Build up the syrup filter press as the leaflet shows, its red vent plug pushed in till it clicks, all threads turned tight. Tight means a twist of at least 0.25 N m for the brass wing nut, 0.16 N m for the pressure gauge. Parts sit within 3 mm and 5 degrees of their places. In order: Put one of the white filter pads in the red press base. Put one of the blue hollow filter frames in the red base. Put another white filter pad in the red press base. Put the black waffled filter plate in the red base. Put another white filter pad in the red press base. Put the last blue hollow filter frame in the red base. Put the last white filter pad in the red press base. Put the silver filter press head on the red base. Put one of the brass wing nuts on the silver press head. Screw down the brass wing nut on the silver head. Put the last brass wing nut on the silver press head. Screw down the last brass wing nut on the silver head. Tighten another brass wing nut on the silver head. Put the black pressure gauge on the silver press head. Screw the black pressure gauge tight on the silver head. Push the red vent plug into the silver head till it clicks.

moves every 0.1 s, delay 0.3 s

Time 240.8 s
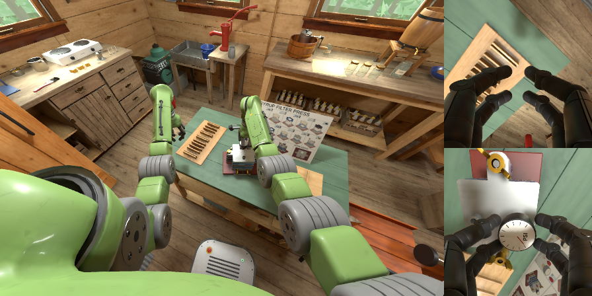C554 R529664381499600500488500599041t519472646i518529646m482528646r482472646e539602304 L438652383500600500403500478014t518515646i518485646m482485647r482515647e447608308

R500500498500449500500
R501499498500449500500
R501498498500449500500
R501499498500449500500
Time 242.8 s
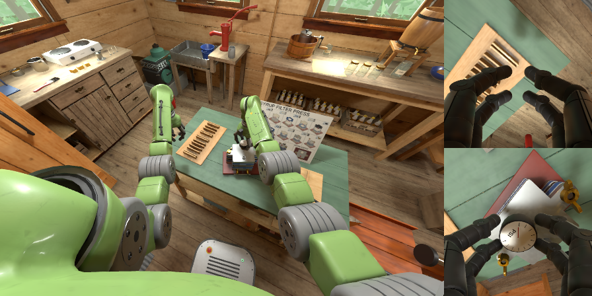C554 R529664381500600500571500430041t519471646i518529646m482529646r482471646e539597303 L438652383500600500403500478014t518515646i518485646m482485647r482515647e447608308

R501500498500472500500
R501500498500479501500
R501500498500488501500
hold
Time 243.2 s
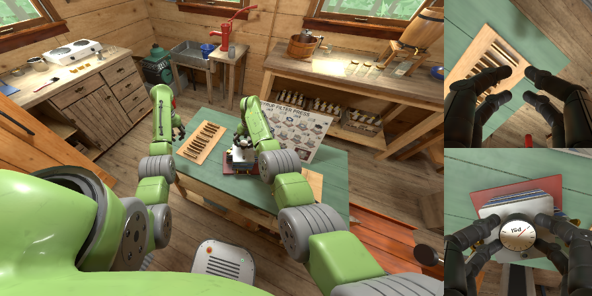C554 R529664381500600500599500488041t519471646i518529646m482529646r482471646e539595304 L438652383500600500403500478014t518515646i518485646m482485647r482515647e447608308

hold
hold
hold
Rt500502500i500498500m500498500r500502500
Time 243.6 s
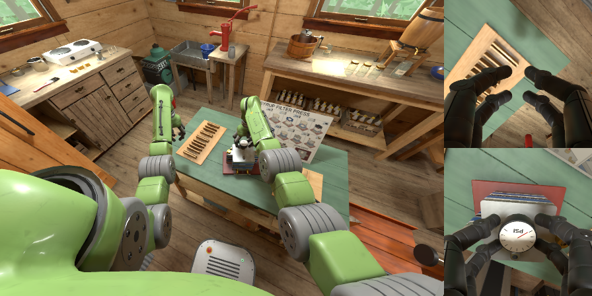C554 R529664381500600500600501509041t519471646i518529646m482529646r482471646e539594304 L438652383500600500403500478014t518515646i518485646m482485647r482515647e447608308

Rt500504500i500495500m500495500r500505500
Rt500504500
Rt500504500i500495500m500495500r500505500
Rt500504500i500495500m500495500r500501500
Rt500504500i500499500m500501500
Rt500506498i500491497m500490497r500511497
Rt500513495i500480492m500480492r500522492
R501499498501501500500t500514495i500479492m500478492r500522492
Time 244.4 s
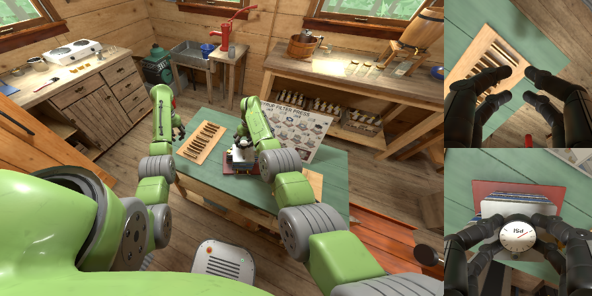C554 R529664381499600500600501508031t519476647i518524647m482524647r482475647e539594304 L438652383500600500403500478014t518515646i518485646m482485647r482515647e447608308

R501498498501513500500
R501498498500527500500t499512496
R501498498500540500500
R501498498500548500500t499514495i500478492m500477492r500523492
R501498498500551500500t499516494i500475490m500474490r500526490
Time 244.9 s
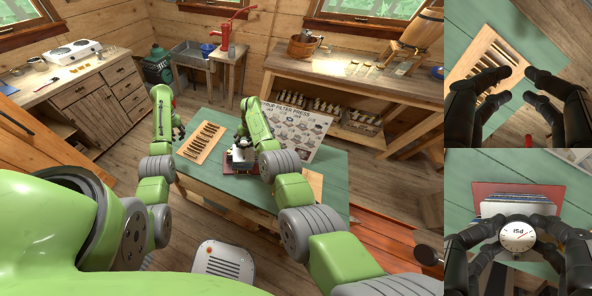C554 R529665381499600500600501501027t519478646i518522646m482523646r482477646e539595303 L438652383500600500403500478014t518515646i518485646m482485647r482515647e447608308

R501498498500552499500t499518493i500473488m500472488r500528488
R500498498500553499500
R500498498500552500500m500472488
R501498498500552500500
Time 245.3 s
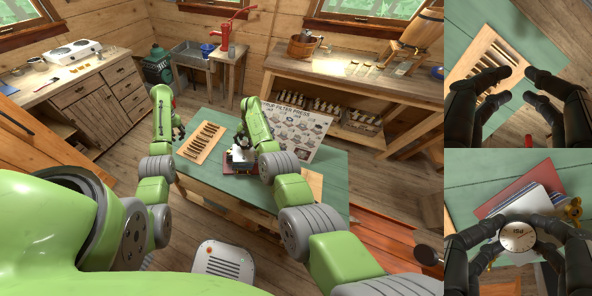C554 R529665381499600500578501438027t519478646i518521646m482522646r482478646e540597303 L438652383500600500403500478014t518515646i518485646m482485647r482515647e447608308

R501498498500552500500
R500498498500553500500
R501498498500553500500
R501498498500552500500
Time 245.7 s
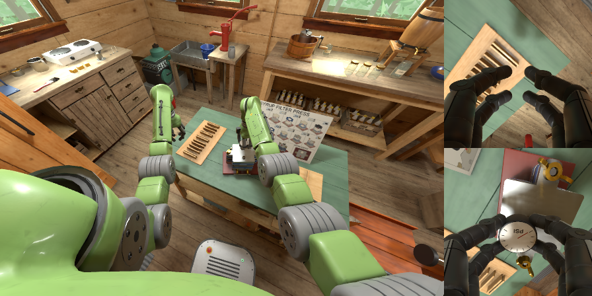C554 R529665380500600500511500401026t519479646i518521646m482522646r482478646e539599303 L438652383500600500403500478014t518515646i518485646m482485647r482515647e447608308

R501498499500552500500
R501498499500552500500
R501498499500553500500
R501498499500553500500
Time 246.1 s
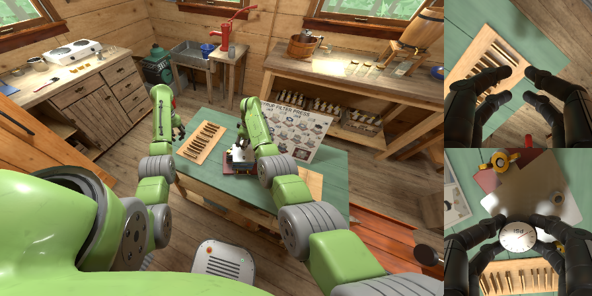C554 R529665380500600500436500423026t519479646i518521646m482522646r482478646e539601303 L438652383500600500403500478014t518515646i518485646m482485647r482515647e447608308

R501497499500552500500
R501497499500552500500
R501497499500553500500
R501497499500553501500
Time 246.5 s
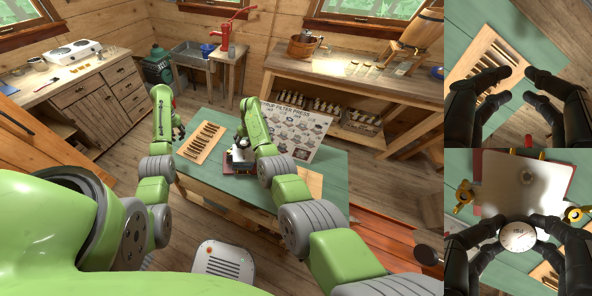C553 R529665381500600500400500492026t519479646i518521646m482522646r482478646e539602303 L438652383500600500403500478014t518515646i518485646m482485647r482515647e447608308

R501497498500552501500
R502497498500552500500
R501497498500551500500
R501497498501545500500
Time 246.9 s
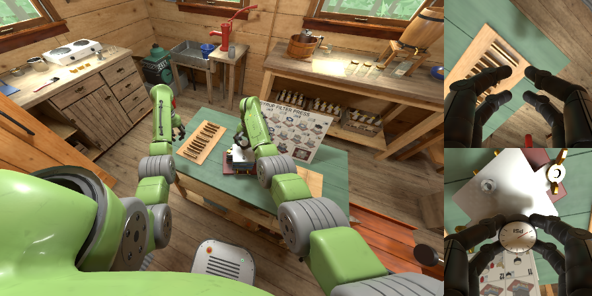C554 R529665381500600500424500565026t519479646i518521646m482522646r482478646e539602304 L438652383500600500403500478014t518515646i518485646m482485647r482515647e447608308

R501497498501537500500
R501497498500522500500
R501497498500508500500
Rt499513495i500480492m500479492r500521492
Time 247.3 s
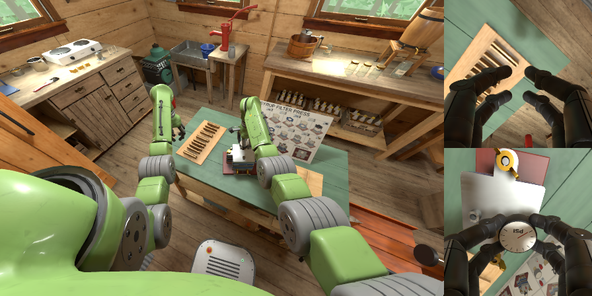C554 R529665380500600500488500599026t519479646i518521646m482522646r482478646e539603303 L438652383500600500403500478014t518515646i518485646m482485647r482515647e447608308

Rt499512496i500482494m500480493r500520493
hold
hold
R502497498
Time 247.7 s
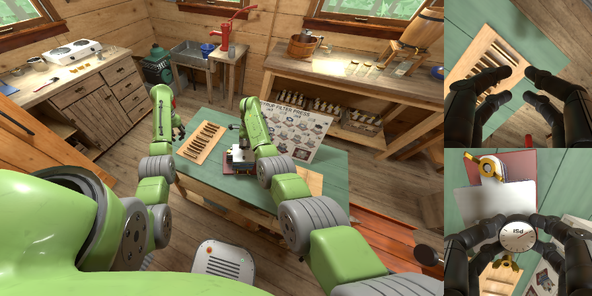C554 R529665380500600500508500600027t519478646i518521646m482522646r482477646e539603303 L438652383500600500403500478014t518515646i518485646m482485647r482515647e447608308

R502496497
Rt499513495i500480492m500478492r500521492
Rt499515494i500476490m500475490r500524490
Rt499517493i500474489m500473489r500527489
Rt499518492i500473488m500471487r500528488
R501498497
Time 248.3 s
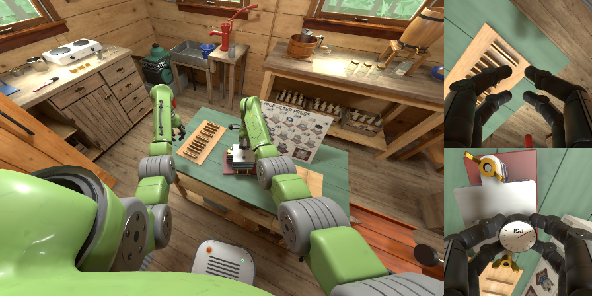C554 R529665380500600500508500600027t519478646i518521646m482522646r482478646e539603303 L438652383500600500403500478014t518515646i518485646m482485647r482515647e447608307

hold
hold
hold
R501499497
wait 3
Rt499514495i500478491m500477491r500523491
Rt500505498i500491497m500491497r500509497
Rt500499500i500501500m500501500r500499500
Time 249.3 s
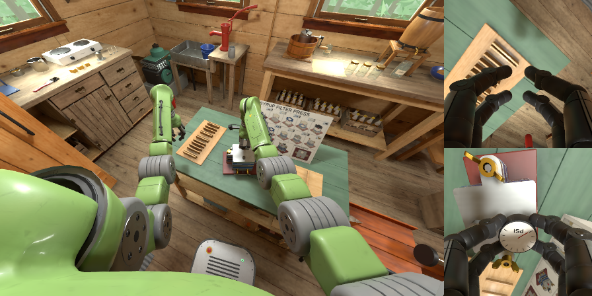C554 R529665380500600500508500600028t519478646i518522646m482523646r482477646e539603303 L438652383500600500403500478014t518515646i518485646m482485647r482515647e447608308

Rt500499500i500501500r500499500
Rt500498500i500501500m500501500r500498500
R501499498t500498500i500501500m500501500r500498500
Rt500496500i500503500m500503500r500496500
Ri500503500m500503500
Rt500499500r500498500
Rt499500500i500502500
R501498498500498500500t499499500i500502500r500499500
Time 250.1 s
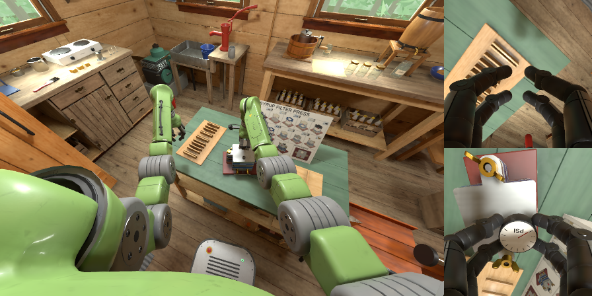C554 R529665380500600500508500600035t519474646i518525646m482526646r482473646e539603303 L438652383500600500403500478014t518515646i518485646m482485647r482515647e447608308

R501497498500488500500m500501500
R502496498500474501500t500498500
R502497497500462501500t500499500
R501498498500454500500t500499500
R501499498501450500500t500499500
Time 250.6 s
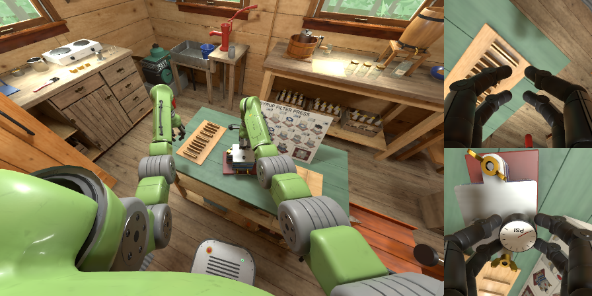C554 R529664381500600500500500600040t518473646i518528646m482528646r482472646e539603303 L438652383500600500403500478014t518515646i518485646m482485647r482515647e447608308

R501499497500449500500t500499500
R501499497500449500500t500500501
R500498498500449500500
R501499498500449500500
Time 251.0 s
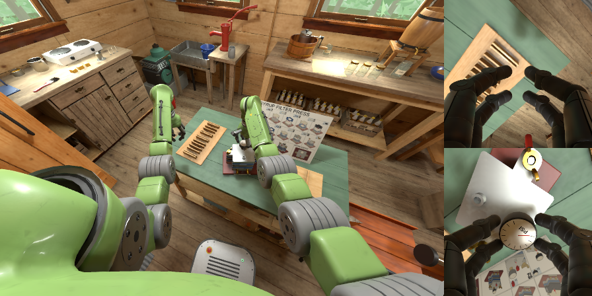C554 R529664381500600500439500579041t518471646i518529646m482529646r482471646e539603303 L438652383500600500403500478014t518515646i518485646m482485647r482515647e447608308

R501499498500449500500
R501499498500449500500
R500499498500449500500
R501499498500449500500
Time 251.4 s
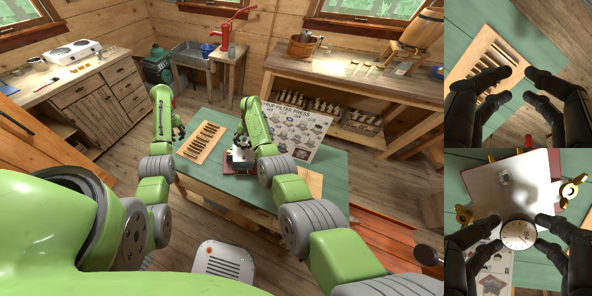C554 R529664380500600500401500514041t518471647i518529646m482529646r482471646e539602303 L438652383500600500403500478014t518515646i518485646m482485647r482515647e447608308

R501499498501450500500
R501499498501450501500
R501499497500449500500
R501499497500449500500
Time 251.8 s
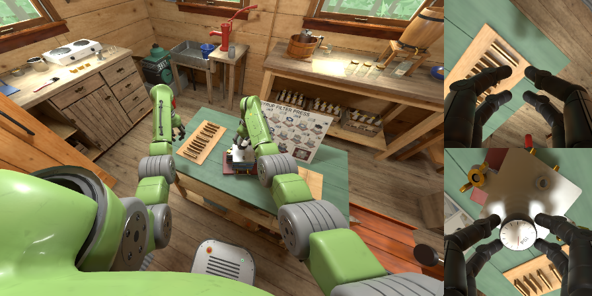C554 R529664381500600500419500441041t518471647i518529646m482529646r482471646e539600304 L438652383500600500403500478014t518515646i518485646m482485647r482515647e447608308

R500499498500449500500
R501498499500449500500
R501498498500449500500
R501499497500449500500
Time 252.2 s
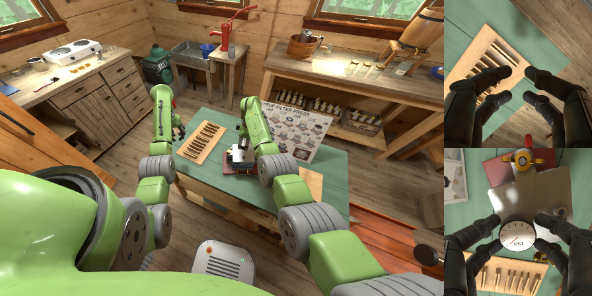C554 R529664380500600500483500401041t518471647i518529646m482529646r482471646e539600303 L438652383500600500403500478014t518515646i518485646m482485647r482515647e447608308

R501499498501450501500
R501499498501450501500
R501499497500450500500
R501499498500456500500
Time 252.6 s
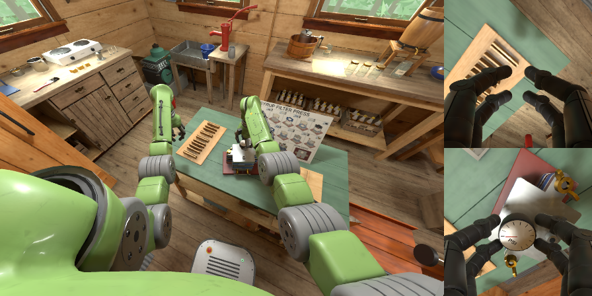C554 R529664380500600499557499418041t518471647i518529646m482529646r482471646e539597303 L438652383500600500403500478014t518515646i518485646m482485647r482515647e447608308

R501499499500463500500
R501499498500472500500
R501499498501479500500
R501500497501488500500
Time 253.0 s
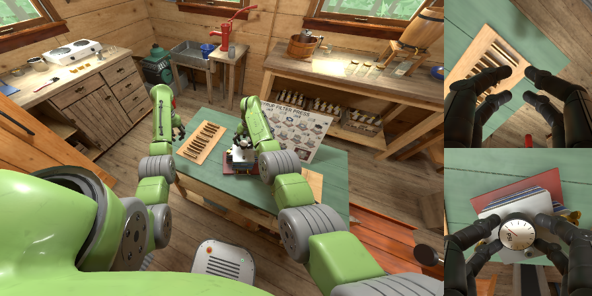C554 R529664380500600500597500476041t518471647i518529646m482529646r482471646e539595304 L438652383500600500403500478014t518515646i518485646m482485647r482515647e447608308

hold
hold
hold
hold
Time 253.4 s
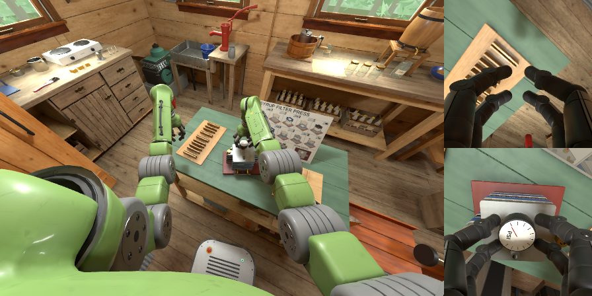C554 R529664380500600500600500509041t518471647i518529646m482529646r482471646e539595303 L438652383500600500403500478014t518515646i518485646m482485647r482515647e447608308

hold
R500500498
hold
R501500498
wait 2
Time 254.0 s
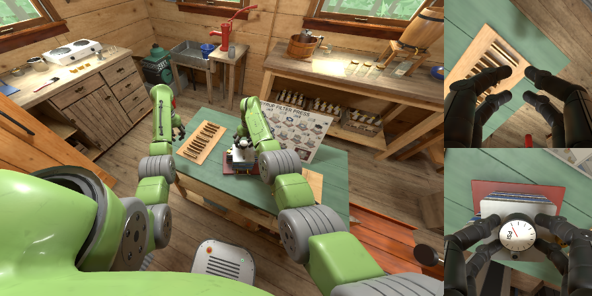C554 R529665380500600500600500509041t518471647i518529646m482529646r482471646e539595303 L438652383500600500403500478014t518515646i518485646m482485647r482515647e447608308

Rt500505500i500496500m500496500r500504500
hold
Rt500505500i500496500m500496500r500504500
Rt500501499i500496500m500496500r500504500
Ri500496500m500496500r500504500
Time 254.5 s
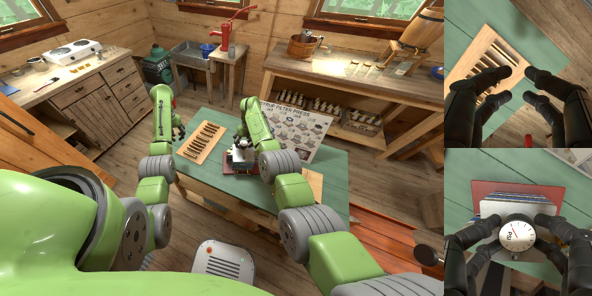C554 R529665380500600500600500509037t518474647i518527646m482527646r482473646e539595303 L438652383500600500403500478014t518515646i518485646m482485647r482515647e447608308

Ri500501500m500496500r500499500
Rt500507499i500492498m500492498r500509498
Rt500515495i500481493m500482493r500520493
Rt500516495i500479493m500481493r500522492
hold
R501498498500506500500
R501498498500520500500r500519493
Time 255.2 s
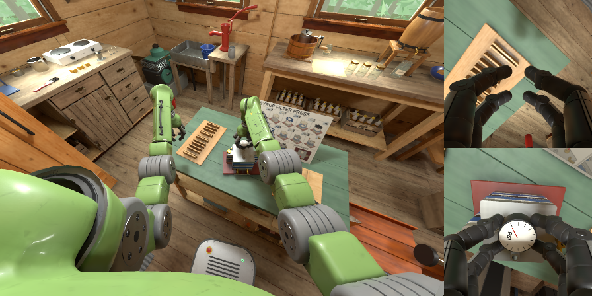C554 R529665380500600500600500509029t519477646i518523646m482522646r482477646e539595303 L438652383500600500403500478014t518515646i518485646m482485647r482515647e447608308

R501498498500534500500
R501498498500545500500t500514495i500479492m500480492r500521492
R501498498500550500500t499517494i500476491m500477491r500524491
R501498498500552500500t499518493i500474489m500475489r500526489
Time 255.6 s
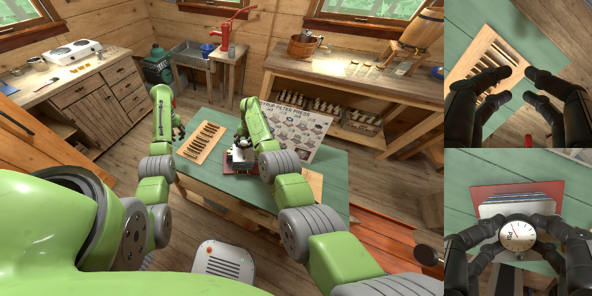C554 R529665380500600500599500488029t519478646i518522646m482522646r482478646e539595303 L438652383500600500403500478014t518515646i518485646m482485647r482515647e447608308

R501498498500552500500t499519492i500472488m500474488r500528488
R501498498500552500500
R501498498500552500500t500519493m500474489
R502498498500552500500
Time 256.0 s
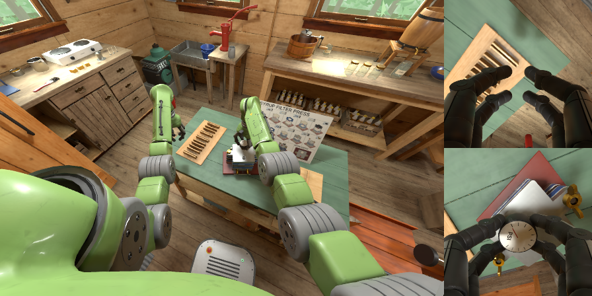C554 R529665380500600500564500423028t519478646i518522646m482521646r482478646e539597303 L438652383500600500403500478014t518515646i518485646m482485647r482515647e447608308

R502498498500553500500
R502498498500553500500
R502498498500552500500
R502498498500552500500
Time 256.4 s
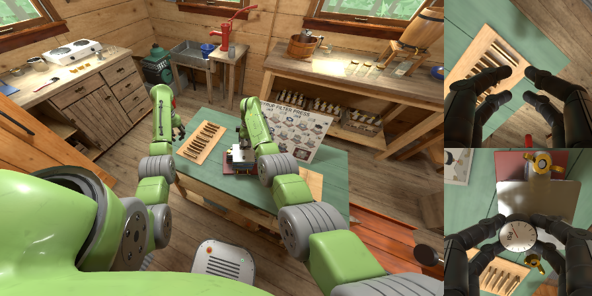C554 R529665380500600500491500400028t519479646i518522646m482521646r482478646e539600303 L438652383500600500403500478014t518515646i518485646m482485647r482515647e447608308

R501497497500552500500
R501497497500553500500
R501498498500553500500
R501497497500552500500
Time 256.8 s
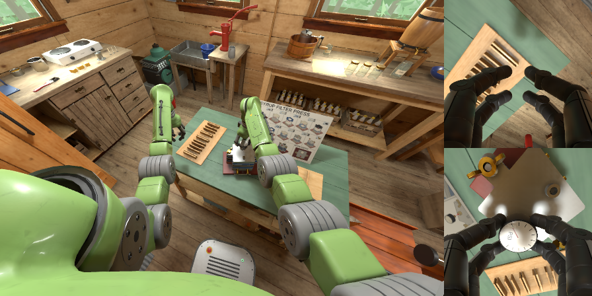C554 R529665380500600500422500437028t519479646i518522646m482521646r482478646e540601303 L439652383500600500403500478014t518515646i518485646m482485647r482515647e447608308

R501497497500552500500
R501497497500552500500
R501497497500553500500
R501497497500553500500
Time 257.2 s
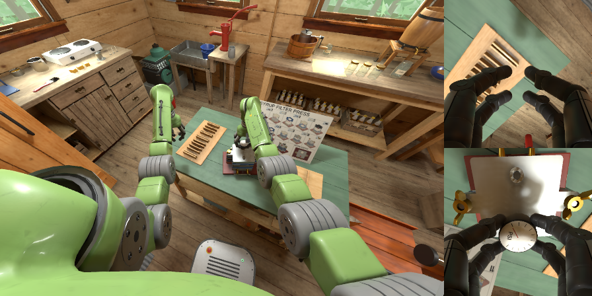C554 R529665380500600500401500511028t519479646i518522646m482521646r482478646e539602303 L438652383500600500403500478014t518515646i518485646m482485647r482515647e447608307

R501497497500552500500
R501497497500552500500
R501497498500549500500
R501497498501542500500
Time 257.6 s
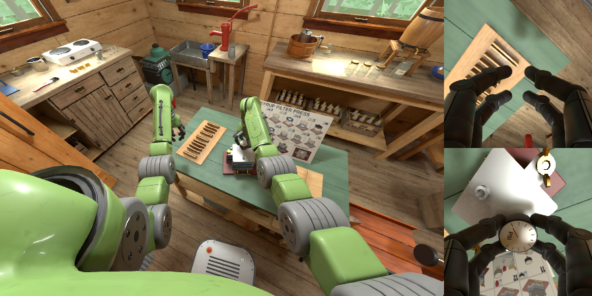C554 R529665380500600500438500579028t519479646i518522646m482521646r482478646e539603303 L438652383500600500403500478014t518515646i518485646m482485647r482515647e447608307

R501497497501530500500
R501497498500514500500
hold
hold
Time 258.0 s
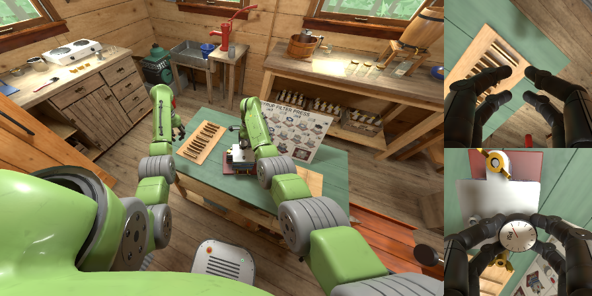C554 R529665380500600500501500600028t519479646i518522646m482521646r482478646e539603303 L438652383500600500403500478014t518515646i518485646m482485647r482515647e447608308

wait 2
R501496498t498518493i501472488m501474489r501527488
R501495498i501472488m501474489r501527488
Ri501472488m501474489r501527488
Ri501472488m501474489r501527488
Ri501472488m501474489r501527488
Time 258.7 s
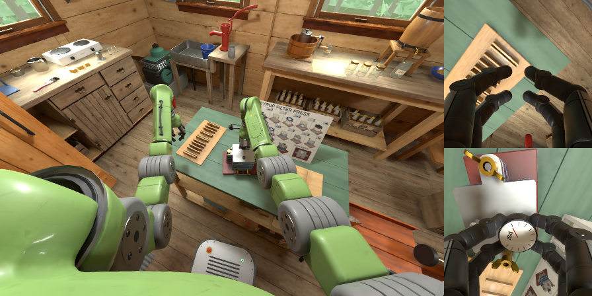C554 R529665380500600500508500600028t519479646i518522646m482521646r482478646e539603303 L438652383500600500403500478014t518515646i518485646m482485647r482515647e447608308

Ri501472488m501474489r501527488
R501498497i501472488m501474489r501527488
Ri501472488m501474489r501527488
Ri501472488m501474489r501527488
Ri501472488m502474489r501527488
Rt499512496i501481493m501482494r501518493
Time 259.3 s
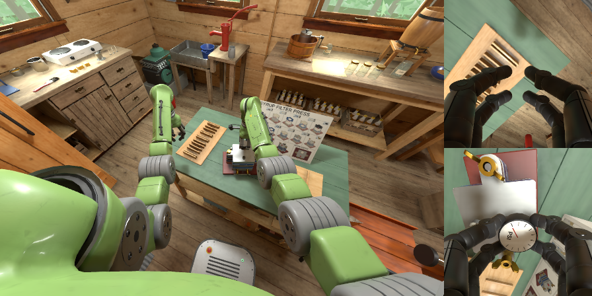C554 R529665380500600500508500600028t519478646i518522646m482521646r482478646e539603303 L438652383500600500403500478014t518515646i518485646m482485647r482515647e447608307

Rt500503499i500495499m500496499r500505499
Rt500499500i500501500m500501500r500499500
Rt500499500i500501500m500501500r500499500
Rt500498500i500501500m500501500r500499500
Rt500498500i500502500m500502500r500498500
Rt500496500i500503500m500503500r500497500
Rm500503499
hold
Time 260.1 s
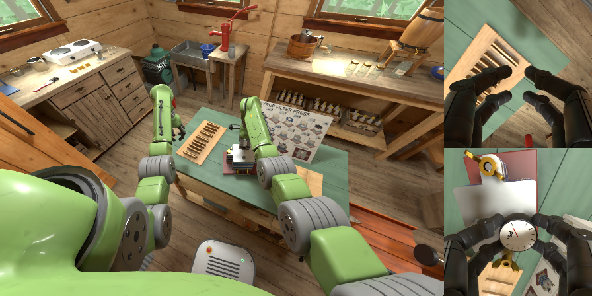C554 R529665380500600500508500600034t519476646i518525646m482524646r482476646e539603303 L438652383500600500403500478014t518515646i518485646m482485647r482515647e447608308

Rm500502500r500498500
R501499498500496500500t499499500i500501500
R501498498500484500500m500502501
R501496498500470500500r500499500
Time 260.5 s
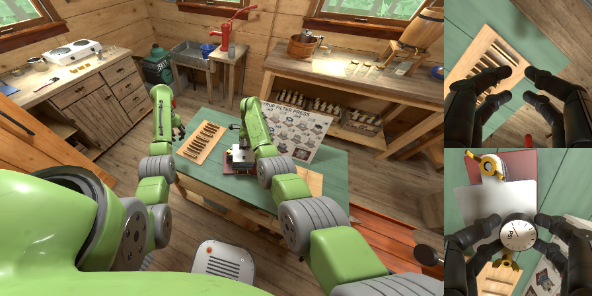C554 R529665380500600500508500600040t519472646i518528646m482527645r482473646e539603303 L438652383500600500403500478014t518515646i518485646m482485647r482515647e447608308

R501497498500459500500
R501498498500452501500
R501499498500450501500
R501499498501449500500
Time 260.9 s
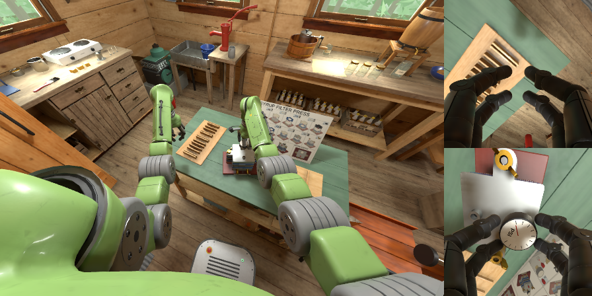C554 R529664380500600500476500597041t518471646i518529646m482529646r482472646e539603303 L438652383500600500403500478014t518515646i518485646m482485647r482515647e447608308

R500499498501449500500
R500499497500449500500
R501499498500449500500
R501499498500449500500
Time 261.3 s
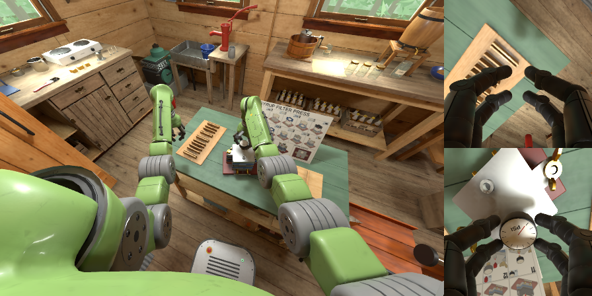C554 R529664381500600500416500554041t518471646i518529646m482529646r482471646e539602303 L438652383500600500403500478014t518515646i518485646m482485647r482515647e447608308

R501499498500449500500
R501499497500449500500
R501499497500450500500
R501499498501450500500
